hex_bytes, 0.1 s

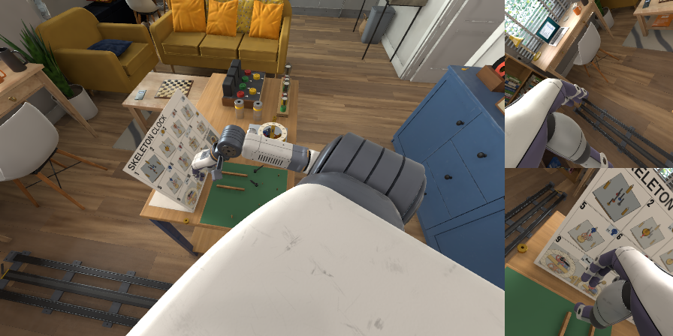R -163 603 381, 0 100 0, -98 0 18, 31, tips 15 24 124, 24 70 125, 6 70 125, -10 40 66, -21 40 59. L -477 245 113, 0 100 0, 78 0 -62, 96, tips 15 12 123, 21 -106 124, 4 -106 125, -13 -107 122, -28 -104 102. Base. Head -52 55. Camera 737, 0 82 57, 100 0 0

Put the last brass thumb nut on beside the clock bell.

87F8568227E37F4716ABA800800800800800800800800800800800800800800800800800800800800800000800800800800800800800800800800800800800800800800800800800800
